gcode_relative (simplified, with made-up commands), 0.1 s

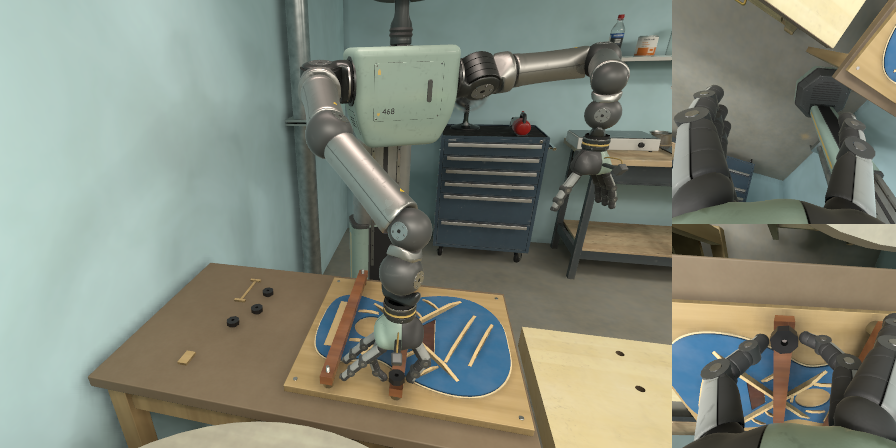R 663 -186 77, 1 0 -100, -28 -96 0, 35, tips 0 -27 144, 23 103 129, 0 26 146, -23 102 129. L 371 415 276, -1 1 -100, 0 -100 -1, 126, tips 0 76 145, 23 -74 147, 0 -74 147, -23 -74 147. Base. Camera 1226 -391 670, -90 15 -41, 17 98 -3

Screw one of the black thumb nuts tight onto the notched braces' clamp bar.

T1 G91 G1 X-0.2 Y-0.1 Z-0.4 A0.0 B0.0 C-1.9 S29.4
